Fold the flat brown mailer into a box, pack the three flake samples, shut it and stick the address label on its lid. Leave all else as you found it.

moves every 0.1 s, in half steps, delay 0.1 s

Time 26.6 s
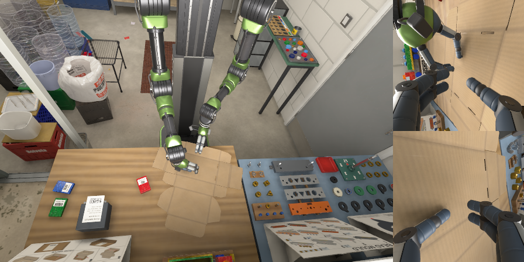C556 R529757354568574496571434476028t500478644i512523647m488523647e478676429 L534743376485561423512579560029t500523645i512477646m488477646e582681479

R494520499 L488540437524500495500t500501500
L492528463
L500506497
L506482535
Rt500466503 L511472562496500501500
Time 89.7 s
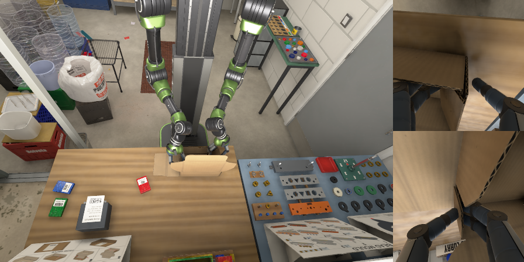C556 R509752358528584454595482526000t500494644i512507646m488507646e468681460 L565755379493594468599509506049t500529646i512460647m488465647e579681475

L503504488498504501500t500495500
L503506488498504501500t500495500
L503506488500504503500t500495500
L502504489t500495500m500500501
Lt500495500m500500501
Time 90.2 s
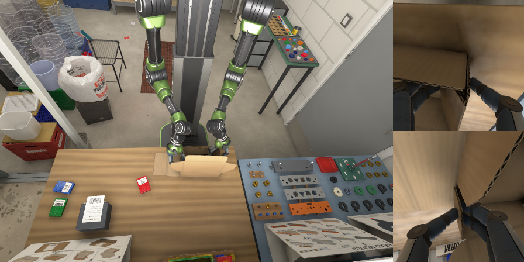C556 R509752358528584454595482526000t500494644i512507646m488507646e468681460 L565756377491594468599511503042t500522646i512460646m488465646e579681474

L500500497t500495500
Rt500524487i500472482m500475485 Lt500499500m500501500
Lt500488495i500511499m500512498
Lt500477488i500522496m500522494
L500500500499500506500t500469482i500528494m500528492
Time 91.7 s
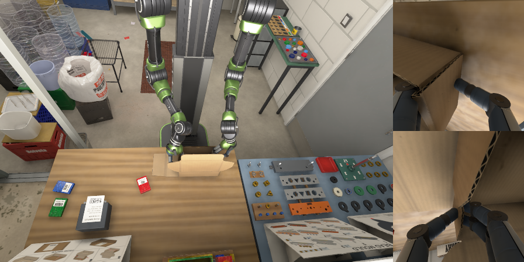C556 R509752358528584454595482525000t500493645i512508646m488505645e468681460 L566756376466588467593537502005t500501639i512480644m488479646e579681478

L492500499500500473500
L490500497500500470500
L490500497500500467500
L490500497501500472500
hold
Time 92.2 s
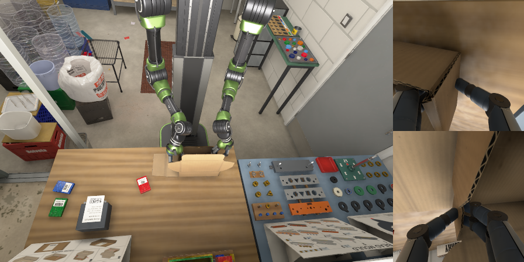C556 R509752358528584454595482525000t500493645i512508646m488505645e468681460 L566757376485593468599517502004t500502640i512481644m488481645e579681475

L493498498
hold
hold
L496496498498500511500
L499496498497500522500
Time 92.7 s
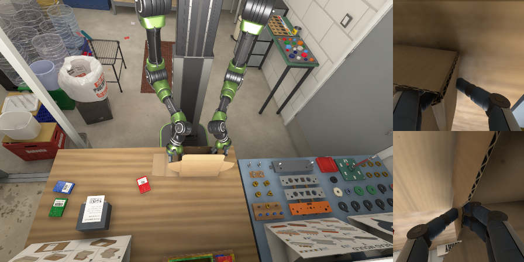C556 R509752358527584454595483525000t500493645i512508646m488505645e468681460 L566757376490594468599511502004t500503640i512481644m488481645e579681474

L500494497496498531500
L502494499496498535500
Ri500470480 L502492499496500535500t500486493
L502492499496500535500
R504506505 Lt500488495m500521490
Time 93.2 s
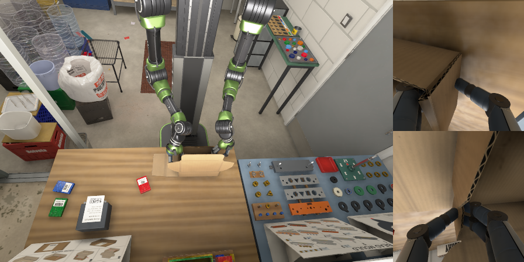C556 R509752358528584454595482525000t500493645i512508646m488505645e468681460 L566756376471590467595532503003t500501639i512482644m488481645e579681478

hold
L496496498499500496500
L494498499500500483500
Rm500479488 L492500499501500474500
L492500499500500470500
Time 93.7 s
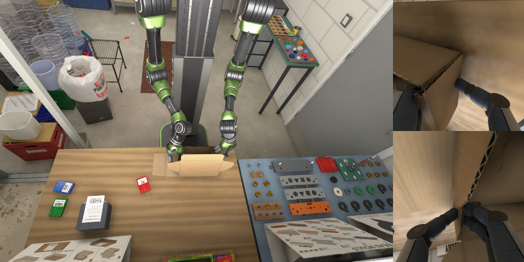C556 R509752358528584454595482525000t500493645i512508646m488505645e468681460 L566756376470590467595532502003t500502640i512482644m488481645e579681477

L490500497500500467500
L490500497499500468500
L490498497500500477500t500483493i500515494m500524488
hold
Lt500481491
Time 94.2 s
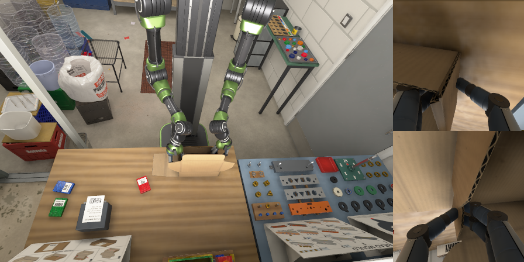C556 R509752358528584454595483525000t500493645i512508646m488505645e468681460 L566757376489594468599512503003t500503642i512483643m488483645e579681474

hold
hold
Rt500513494i500483491m500489495
Rt500501500i500499500m500499500
Rt500499500i500501500m500501500
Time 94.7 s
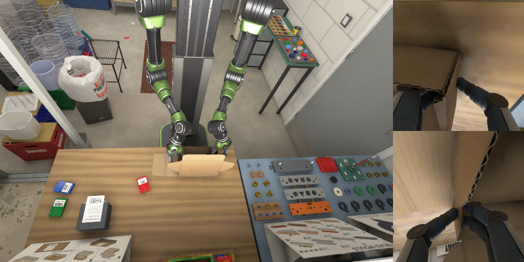C556 R509752358528584454595483525000t500492645i512509647m488505646e468681460 L566757376491594468599511503003t500503642i512483644m488483645e579681473

Rt500497500i500502500m500503500
Rt500496500i500502499m500504500
R500502503t500492500i500507499m500509500
Rt500485500i500514499m500514501
Rt500487500i500511500m500513501
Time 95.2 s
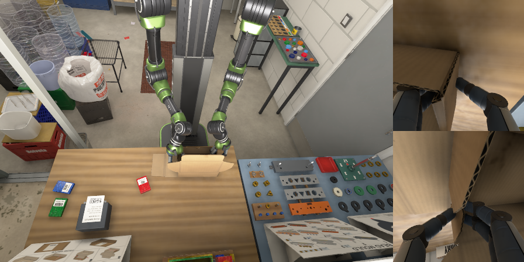C556 R509753358528585454595482526015t500483645i512516646m488514646e468681460 L565756376490594468599511503003t500502642i512482644m488482645e578681473

Rt500493500
hold
hold
hold
hold
hold
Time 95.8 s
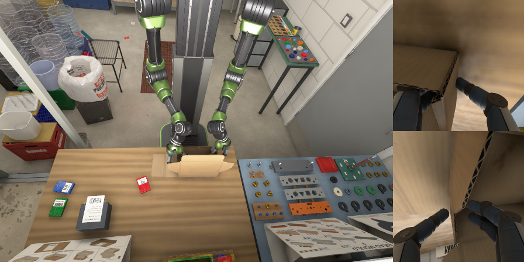C556 R509753358528585455595482526030t500476645i512523646m488523647e468681460 L565756376490594468599511503003t500502642i512482644m488482645e578681473

R502476509502500499500
R504438519
R522414526508498491500 Lt500483491i500516493m500524487
R548414524516496481500
R572430516522494473500
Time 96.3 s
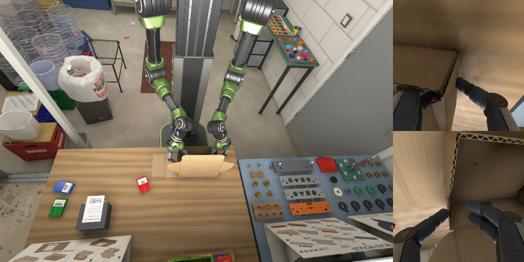C556 R512742361532585458594477525030t500476645i512523646m488523647e466681462 L565756376490594468599511503003t500502642i512482644m488482645e578681473

R586446508528492467500
R592458503529490466500
R594462502531490464500
R594466502530492463500
R596468501530492463500
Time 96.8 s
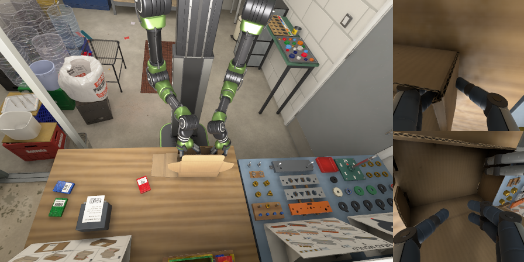C556 R531733363554581477584451523030t500476645i512523646m488523647e472681454 L565756376490594468599511503003t500502642i512482644m488482645e578681473

R602474499527492462500
R612484496526492461500
R620494493523492460500
R623502490520492460500
R618514491520494463500
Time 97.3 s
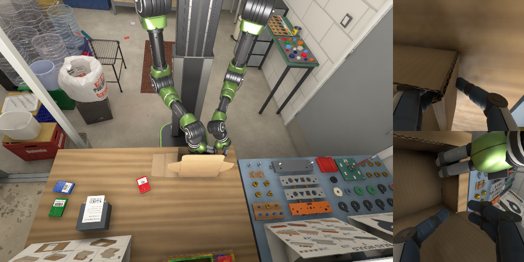C556 R555730362575566494566427516030t500476645i512523646m488523647e479679441 L565756376490594468599511503003t500502642i512482644m488482645e578681473

R606534491516496465500
R580540493511496474500
R546530498506498485500
hold
hold
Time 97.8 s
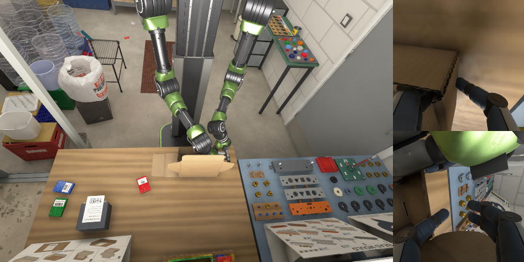C556 R571735360585553501553416511030t500476645i512523646m488523647e486676433 L565756376490594468599511503003t500502642i512482644m488482645e579681473

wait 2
Rt500500501
hold
Lt500484492m500525487
R497498502
Rt500499500
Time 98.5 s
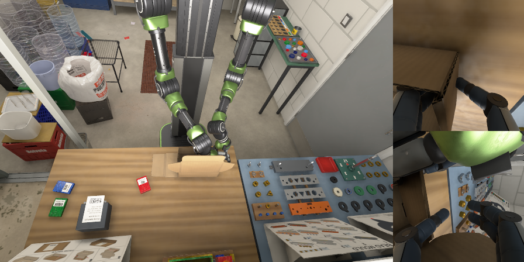C556 R571736360585553501553416511029t500476646i512523646m488523647e486676433 L565757376490594468599511503003t500502643i512482644m488482645e578681473

hold
hold
hold
R484508492500502500500
R470518483499504498500 L498500501499500498500
R467526482 L498500501500500493500
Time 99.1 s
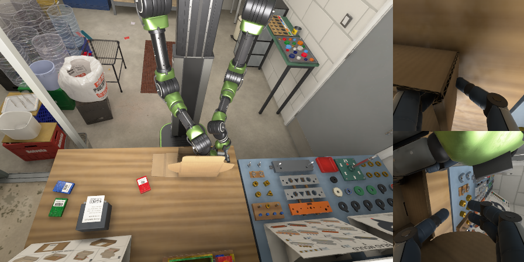C556 R569736360585553501553416511030t500476646i512523646m488523647e485676433 L565757376490594468599511503003t500502643i512482644m488482645e579681473

R473532490t500499500 L497500502499500486500
R480536497t500496500 L497500502500500483500t500481490i500517493m500527485
R484540502501502502500t500491502 L497500502500500480500
R487540502t500485504 L498500501500500480500
R488538504t500479506 L497500500502500479500
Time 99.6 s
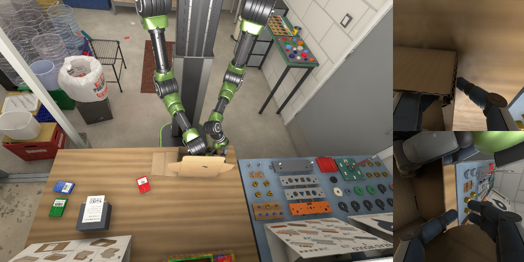C556 R565741358585552499552415511012t500493639i512523646m488523647e484676432 L565757376502595468600499503003t500503644i512482644m488483645e577681470

R490534503t500472508 L497498500501500484500
Rt500466509
Rt500461510 Lt500479489i500518493
Rt500456510
Rt500452509 Lt500480490i500516494m500524487
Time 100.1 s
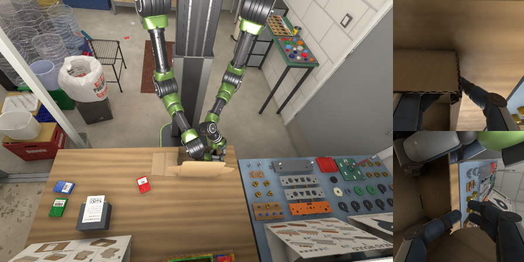C556 R564742357585552499552415511009t500496638i512523646m488523647e484676432 L565757376508595469600492503003t500503644i512482644m488484644e576681468

Rt500448509 Lt500485492i500511496m500520490
Rt500448509 Lt500485493m500519491
Rt500449508 Li500511496
Lt500482490i500513494m500522489
Lt500485492i500511496m500519491
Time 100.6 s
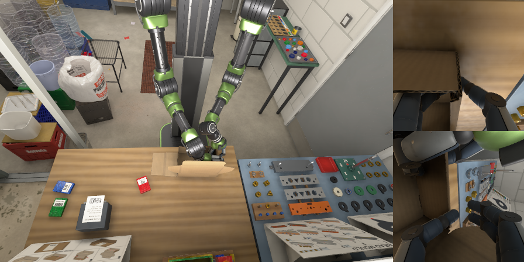C556 R564742357585552498552415511013t500492640i512523646m488523647e484676432 L565757376508595468600492503004t500504645i512482645m488484644e576681468

Lt500483490i500512495m500520490
Lt500480488i500514494m500522489
L502496496t500477486i500517493m500525488
Lt500482490i500513495m500521490
Lt500483491i500512496m500520491
Lt500480488i500515494m500522489
Lt500477486i500517493m500525488
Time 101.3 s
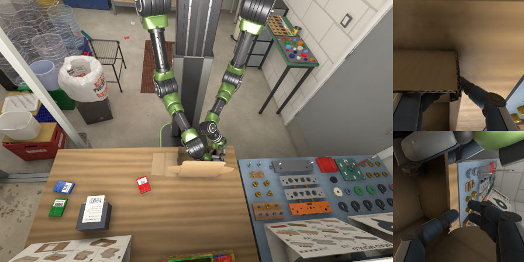C556 R564742357585552498552415511014t500492640i512523646m488523647e484676432 L565757376508595469600492502004t500503645i512482645m488483644e576681468

Lt500476485i500518492m500526487
Lt500475484i500520491m500527486
Lt500487493i500510496m500514494
Lt500501500i500500501m500500501
Lt500502500i500498500m500499500
Lt500503500i500497500m500498500
L503500498500500500500m500498499
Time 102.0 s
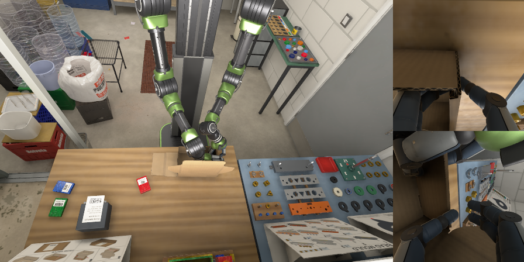C556 R564742357585552498552415511014t500491640i512523646m488523647e484676432 L565756376508594468600492503008t500506645i512480645m488481645e576681468

Li500498500
Lt500501500i500501500
Li500503500
Li500505500
Li500505500
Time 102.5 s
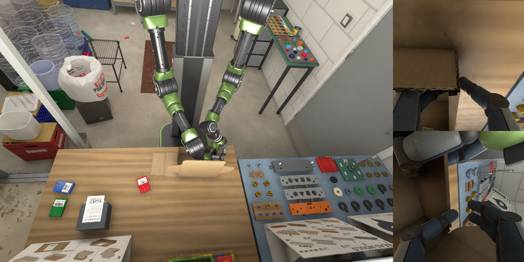C556 R564742357585552498552415511015t500491640i512523646m488523647e484676432 L565756376508594468600492503010t500507645i512480645m488480645e576681468

Li500506499m500501500
Li500506499m500503500
R502522503 L503502498499500506500i500506499m500505500
R505504504 L505500496499500516500i500507498m500507500
R508488504 L506498498499500526500i500507498
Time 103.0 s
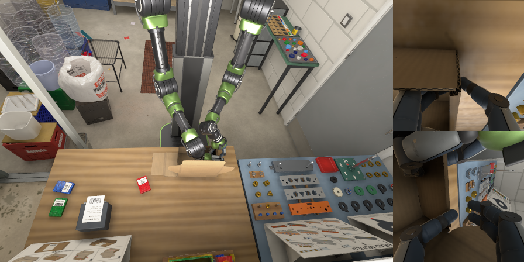C556 R564741357585552499552415510018t500487642i512523646m488523647e484676432 L565756376506594468600495503008t500507645i512482646m488482645e577681469

R510476503 L508498497498500531500m500506499
R507476502 L506496498499500528500i500506498m500506499
Li500506497m500507498
R496506505t500474500 Lt500499499
R492528506t500480500 Lm500508497
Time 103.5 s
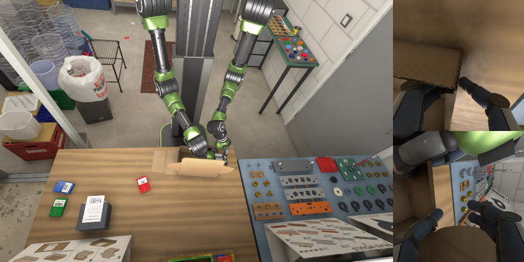C556 R566735357585553499552415510040t500465647i512523646m488523647e484677433 L565756376490594467599511502007t500509645i512485644m488484646e578681473

R489544506t500482500 Li500504498m500508497
R486556505t500483501
R489556506t500481501 Lt500497499i500503499m500508497
Rt500477502 Li500502499m500508496
R496538508 Lt500495498
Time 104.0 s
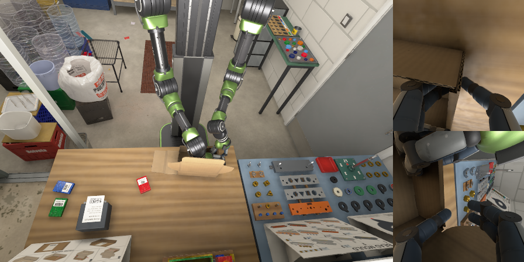C556 R564740357585552498552415510023t500483643i512523646m488523647e484676432 L565756376490594467599511502006t500510646i512487644m488486645e578681473

Rt500467505 Li500501500
R499518508t500464505 Lt500494498i500500501
R503500508t500462505 Lm500508496
R506482508t500461504 Lt500494498i500499500
R509468508t500462503 Lt500494498
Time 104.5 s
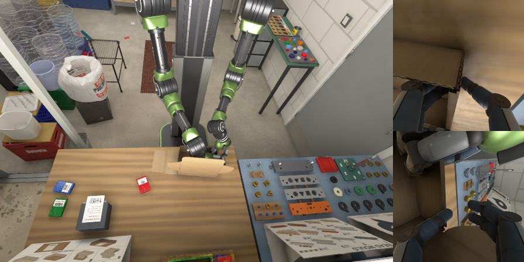C556 R565738357585553499552415510029t500477646i512523646m488523647e484676432 L565756376490594467599511502006t500509645i512486645m488485645e578681473

R506468508t500467501 Lt500494498m500509496
Rt500475500
Rt500483500 Lt500494497m500511495
R496500505t500491500
Rt500496500
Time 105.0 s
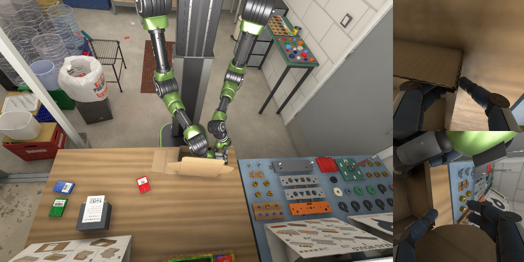C556 R566733357585553499552415510049t500457648i512523646m488523647e484677433 L565756376490594467599511502006t500508645i512485644m488485645e579681474

Rt500500499 Lm500512495
Rt500504500
Rt500507500 Li500500501m500512495
Rt500509500
Rt500512499 Lt500493497m500512495
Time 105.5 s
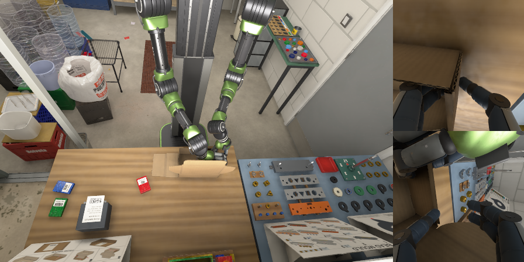C556 R566734358585553499553416510042t500464648i512523646m488523647e484677434 L565756375490594467599511502006t500508645i512483645m488486644e579681474

Rt500512498 Lm500512495
hold
Li500502499
hold
hold
Li500502499
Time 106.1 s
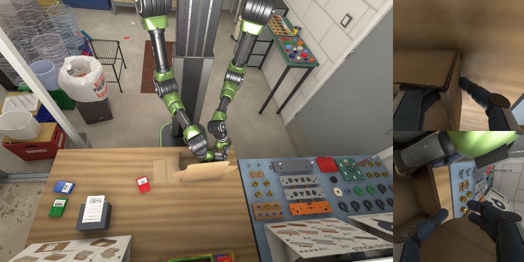C556 R566734358585553499553416510030t500475646i512523646m488523647e484677434 L565756376490594467599511503006t500508645i512483645m488487644e579681474

Lt500493498
hold
Li500503499
Li500503498
Lt500493497m500512495
hold
Li500504499
Li500504499
hold
hold
Li500505499
Lm500513496
Lm500513495
Li500505498m500513495
Lt500493496
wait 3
Lt500492497
hold
Lt500491497m500511495
hold
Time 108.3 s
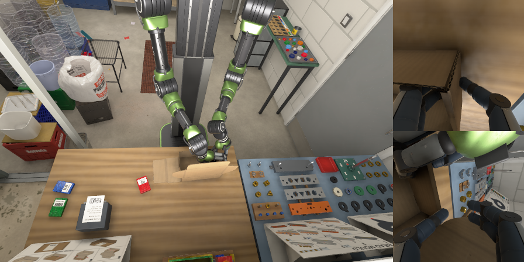C556 R566734358585553499553416510030t500475646i512523646m488523647e484677434 L565756376490594467599511503005t500508645i512484645m488487644e579681474

Lm500511494
hold
Lt500491496
hold
Lt500490496m500511495
hold
hold
hold
hold
hold
hold
Li500505498
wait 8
Li500506499
hold
Li500506498
hold
hold
Lt500490495
hold
hold
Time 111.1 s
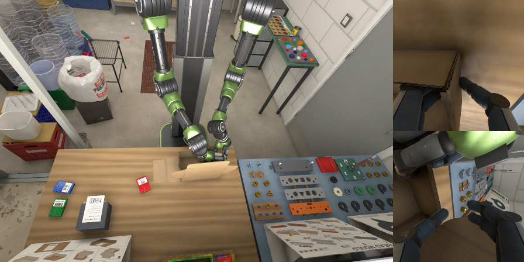C556 R566734358585553499553416510030t500475646i512523646m488523647e484677434 L565756376490594467599511503005t500507645i512484645m488487644e579681474

hold
hold
hold
hold
hold
Lt500490496
hold
Li500506497
hold
hold
hold
hold
hold
hold
hold
hold
hold
Li500507498
hold
hold
Lt500489495
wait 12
R507486502500486500500 L499500498500496500500t500496497i500502499m500507497
R507476502500476500500 L499500496500492500500t500508498i500497500m500502498
R472472503495478504500 L497500492502490499500t500511498i500495500m500499499
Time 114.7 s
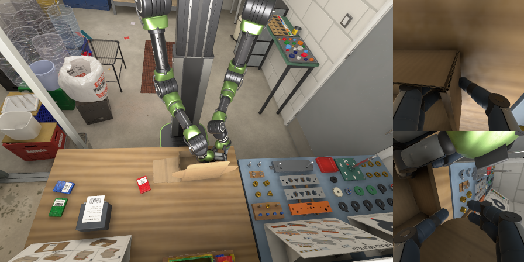C556 R566733358585553502552416512030t500475646i512523646m488523647e485676432 L565756375491594467599511504006t500508645i512484645m488487644e578681473

R425476506490488510500 L497500492500488497500t500512499i500493501m500497500
R389478508485496514500 L497500492500488497500t500511500i500494502m500494502
R371480512482500513500 L495492494499490498500t500507502i500497502m500492503
R363488508 L496462495500494500500t500504502m500493502
R358498501495502504500 L498430497500498503500
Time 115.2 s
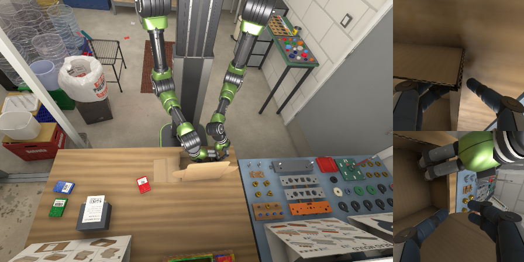C556 R549729359581559504557421522030t500475646i512523646m488523647e477679441 L565756373494594467599510511027t500523644i512477646m488481646e577681470

R356504495501500502500 L500404500502500509500m500497501
R355508494503500498500 L501398502502502513500
R355508496 L501424502
R355510496503500498500 L501458502
R356516495506500498500 L500484503500502503500
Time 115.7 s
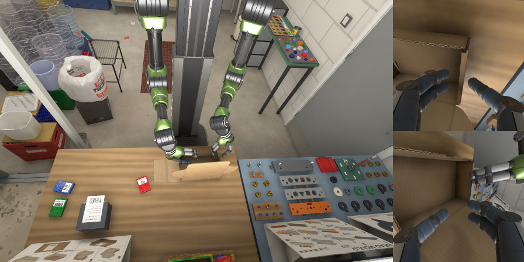C556 R519730358581559503557421522030t500475646i512523646m488523647e471680445 L565739373489594468598516511030t500524645i512477647m488477647e578681472

R357526492507500500500
R360534490508500501500
R362544489510500503500
R366554488511500502500
R373566488510500503500 L494498499
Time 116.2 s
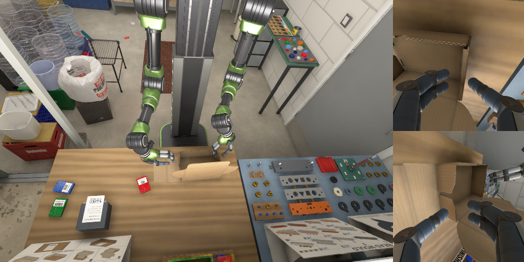C556 R490736356581558507556419517030t500475646i512523646m488523647e466679439 L565738373488594468598517510030t500524645i512477647m488477647e578681472

R389584488508498504500 L468492487507500502500
R408594491505500504500 L435486474512500506500
R441574494 L411494462517502510500
R469542498501500502500 L406512458520502510500
L421544462518502511500
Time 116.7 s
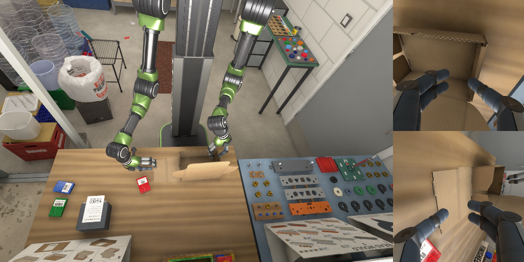C556 R470752353581558510556419513030t500475646i512523646m488523647e459675427 L554737368484595474598519511030t500524645i512477647m488477647e574680461

L442570469516502511500
L464592479512502509500
L482600489
L492584496
L497558500
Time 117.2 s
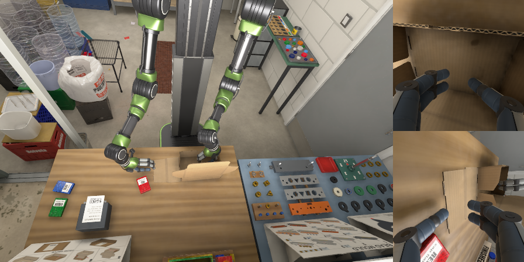C556 R469754353581558510557419514030t500475646i512523646m488523647e459675427 L544753363479596483597523512030t500524645i512477647m488477647e569678449

L500538500
L502528503
L502520503
Lt500502502
Lt500504503
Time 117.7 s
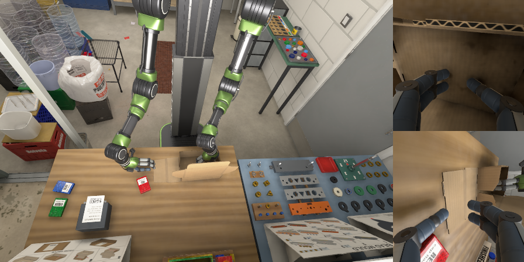C556 R470753353581558510557419514030t500475646i512523646m488523647e459675427 L544759363480596483597523512027t500521643i512477647m488477647e568677447

hold
Lt500506504
Lt500507504
Lt500508504
Lt500509504
R502498499 Lt500510504
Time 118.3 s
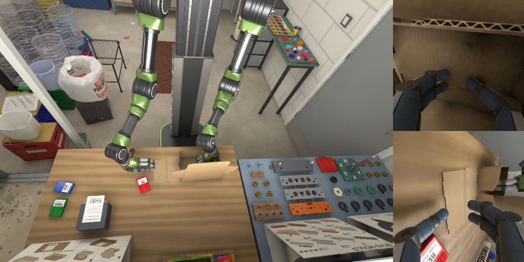C556 R470753353581558510557419514030t500475646i512523646m488523647e459675427 L544759363480597483597522512026t500521645i512477647m488477647e568677447

hold
Lt500511504
Lt500511503
Lt500512503
hold
Lt500512503
R503508500 L500520503t500512503
R505522504501502494500 L500522503t500513504
R511528504
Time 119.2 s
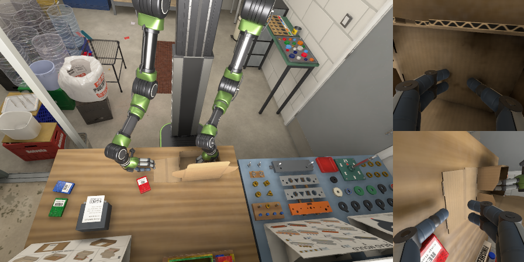C556 R470754353581558510557419514030t500475646i512523646m488523647e459675426 L544758363480597483597522512028t500522645i512477647m488477647e568677447

R516520505 L501524504
R522510503 L500526503t500514504
R526504505 L497526502
R525500504 L492526503
R518498501 L491526502
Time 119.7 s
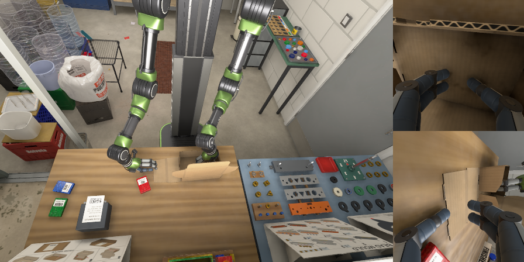C556 R473757354582556509555418513028t500478645i512523646m488523647e460675426 L544758363481597483597522512029t500523645i512477647m488477647e568677446

R517492502t500498501 L491526502t500514503
R521482502
R521476502 Lt500511503
R518474501500500497500 Lt500509503
R517472502t500507499 L500528503t500507503
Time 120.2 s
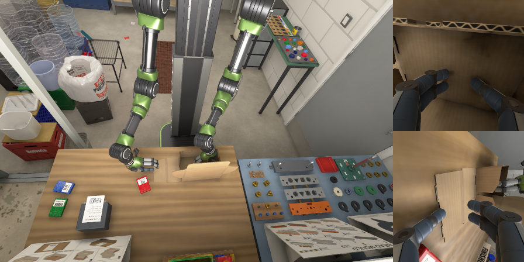C556 R475754355581557509556418513037t500469647i512523646m488523647e461676429 L542758362482597483597521513034t500528646i512477647m488477647e567676446

R518470501t500510498
R521468502502500496500t500511498 Lt500506503
R527468502t500512498 L502528503t500505503
R535470504t500511498 L505526504
R544476505t500508499 L505526504t500504503
